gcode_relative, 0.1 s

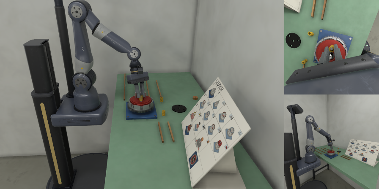R 374 -103 114, 15 -27 -95, -86 -51 1, 18. Base. Camera 324 -1190 653, 5 90 -44, 100 -5 0

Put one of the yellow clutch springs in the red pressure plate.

G91 G1 X0.1 Y0.0 Z-2.1 A0.0 B0.0 C0.0 S0.1
